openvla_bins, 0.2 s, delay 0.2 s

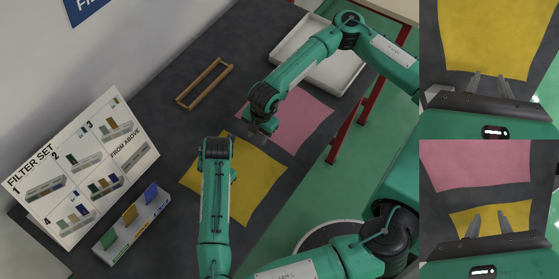R 157 -8 1444, 0 55 83, 79 51 -34, 40. L 21 144 1343, 0 56 83, 80 50 -34, 40. Base. Camera 1267, 0 -56 -83

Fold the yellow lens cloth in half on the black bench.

128 128 128 128 128 128 92 128 128 128 128 128 128 93 128 128 128
